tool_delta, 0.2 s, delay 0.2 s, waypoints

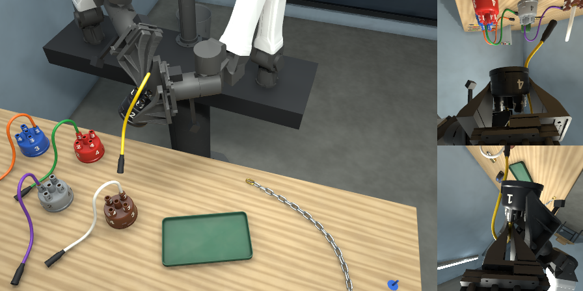R -164 531 603, 46 37 -81, 60 53 59, 6. L -181 591 588, -98 3 -21, 21 2 -98, 69. Camera 783, 1 78 63, 100 -1 0

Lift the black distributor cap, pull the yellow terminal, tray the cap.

R500503499494500499494 L502498499504500502490
